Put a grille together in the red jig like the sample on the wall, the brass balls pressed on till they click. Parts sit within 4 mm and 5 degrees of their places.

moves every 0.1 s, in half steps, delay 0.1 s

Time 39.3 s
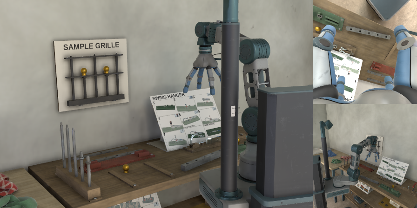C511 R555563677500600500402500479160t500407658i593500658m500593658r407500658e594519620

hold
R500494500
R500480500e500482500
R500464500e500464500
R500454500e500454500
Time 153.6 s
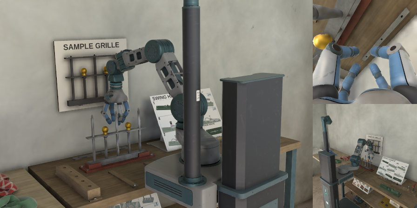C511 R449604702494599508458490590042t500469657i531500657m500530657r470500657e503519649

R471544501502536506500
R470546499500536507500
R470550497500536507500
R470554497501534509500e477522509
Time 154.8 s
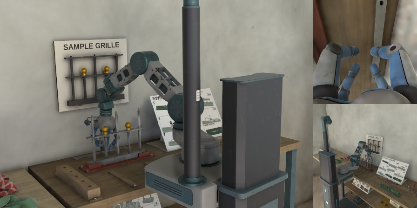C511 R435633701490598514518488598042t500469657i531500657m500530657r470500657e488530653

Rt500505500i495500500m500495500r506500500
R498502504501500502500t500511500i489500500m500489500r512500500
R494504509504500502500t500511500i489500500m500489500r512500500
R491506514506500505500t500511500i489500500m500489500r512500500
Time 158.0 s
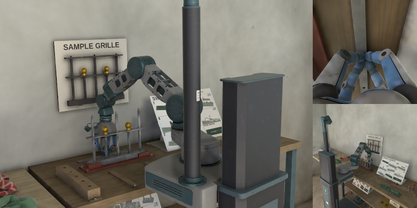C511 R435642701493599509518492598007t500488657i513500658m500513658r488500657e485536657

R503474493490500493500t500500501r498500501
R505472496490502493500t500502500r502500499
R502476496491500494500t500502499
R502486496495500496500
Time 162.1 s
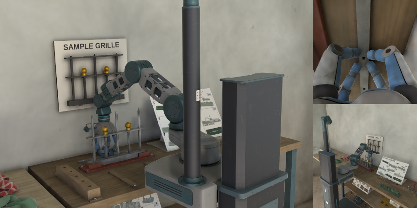C511 R436643700500600500514500599027t500474656i519500656m500520656r474500657e482540659

R502460496t500508497i486500493m500485492r516500493
R503446493t500509496i485500492r517500492
R502428486i484500492m500483491r518500492e523468484
R502410479t500510496i483500491m500482490r519500491
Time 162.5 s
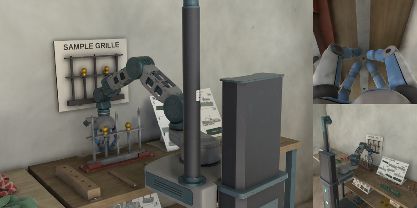C511 R436634699500600500514500599027t500474656i519500656m500520656r474500657e484536657

R504398475500502500500t500511495i482500490m500481489r520500490
R504394472i481500489m500480488r522500489
R505394469t500513495i480500489m500479488r523500489
R508394470499502498500t500513494i479500488m500478487r524500488
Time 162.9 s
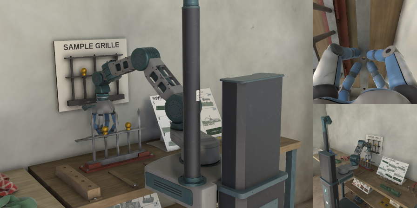C511 R437613693500600501515500599027t500474656i519500656m500519656r474500657e490526651

R507396468t500514493i477500487m500476486r525500487
R507396465t500515493i476500486m500475485r526500486
R510398459500502500500
R515400452t500516492i474500484m500473483r528500484
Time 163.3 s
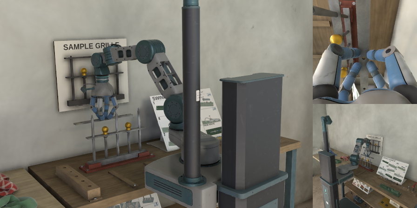C511 R438591687500600500516500599027t500474656i519500656m500519656r474500657e495518644

R521414443
R527432431t500518491i472500483m500471482r530500483
R537456421499502498500i471500482m500470481r531500482
R543480417t500519490i470500481m500469480r532500481
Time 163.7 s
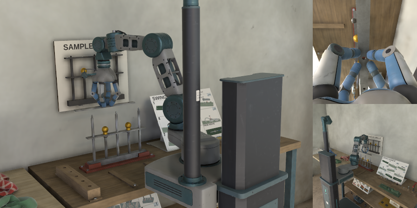C511 R443575674500600501517499599027t500474656i519500656m500519656r474500657e502512635

R539500427t500520490i469500480m500468479r533500480e559484469
R528510450t500521489i469500479m500468478r534500479e543492484
R516512474i468500478m500467477r535500478e521496492
R505506489
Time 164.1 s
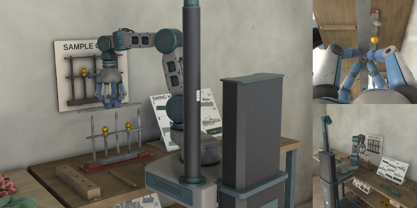C511 R450575661500600501518499598027t500474656i519500656m500519656r474500657e514508628

hold
hold
hold
hold
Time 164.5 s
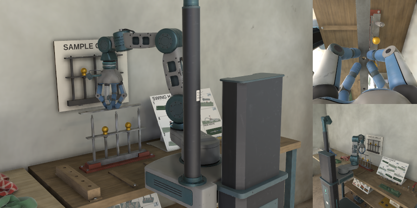C511 R450576660500600500518500598027t500474656i519500656m500519656r474500657e515507627

R504498522
R508500546
R513502562498502501500
R511500563
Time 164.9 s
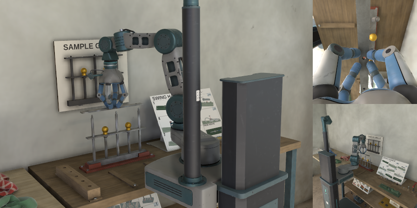C511 R451576666500600500518500598027t500474656i519500656m500519656r474500657e514508629

R510498552
R507500537
R503504518
R501510504
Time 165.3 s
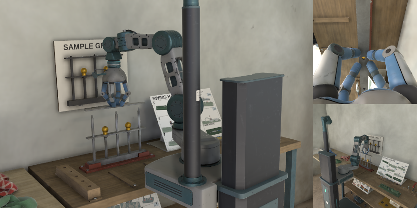C511 R453577676500600499518501598027t500474656i519500656m500519656r474500657e512509634

R500516500
R500520500
R500520500
R500518497
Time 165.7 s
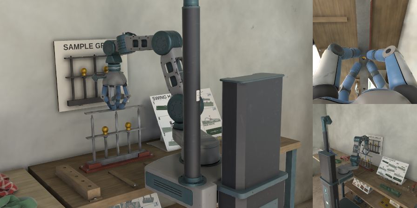C511 R453581676500600500518501598027t500474656i519500656m500519656r474500657e512510634

R500520497
R502522499
R501514502
hold
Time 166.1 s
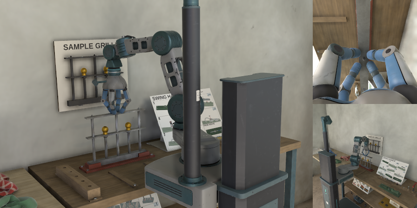C511 R453585676500600500518500598027t500474656i519500656m500519656r474500657e512510635

R500504500500500500500
hold
hold
R500506500r535500479
Rt500512493i480500487m500479486r524500487
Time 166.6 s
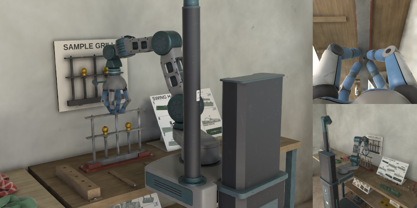C511 R453585676500600500518500598027t500474656i519500656m500519656r474500657e512510634

R500504500t500495499i505500498m500504497r501500497
R500500500t500483502i523500502m500523501r483500501
R500482500t500481502i527500502m500527502r480500501
R502462499t500486502r480500502
R509458491i510500501m500510501r491500501
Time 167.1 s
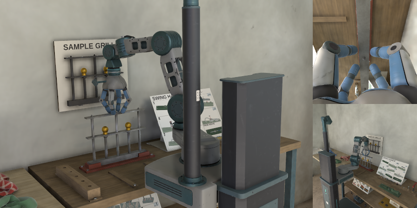C511 R453584676500600500518500598056t500460657i535500657m500535657r463500657e512510634

R516462478t500499500i502500500m500502500r498500500
R530466456
R543470437r501500500
R552480425
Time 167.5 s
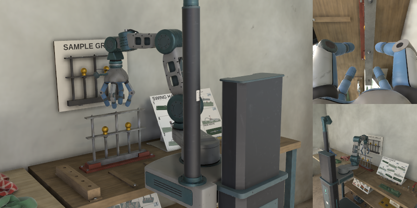C511 R457576671500600500518500598071t500455657i545500657m500545657r455500657e516508630

R552490425
R543494440
R532494455
R517496475
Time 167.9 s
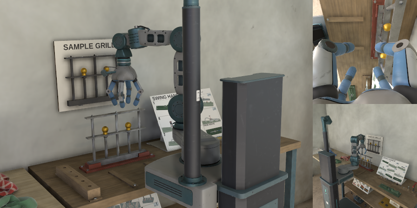C511 R467572657499600501519499598071t500455657i545500657m500545657r455500657e530506621

hold
hold
hold
hold
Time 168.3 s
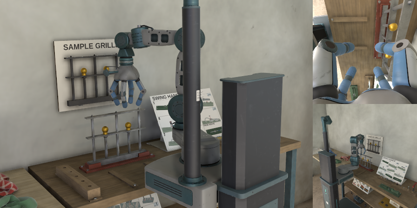C511 R469572654500600500518500598071t500455657i545500657m500545657r455500657e533506620

hold
hold
hold
hold
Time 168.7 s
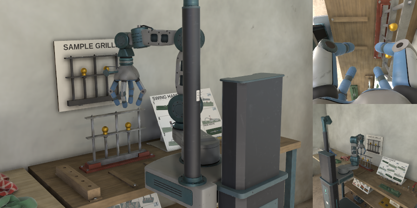C511 R469572654500600500518500598071t500455657i545500657m500545657r455500657e533506620

hold
hold
hold
hold
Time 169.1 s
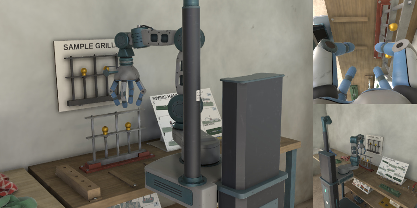C511 R469572654500600500518500598071t500455657i545500657m500545657r455500657e533506620

done
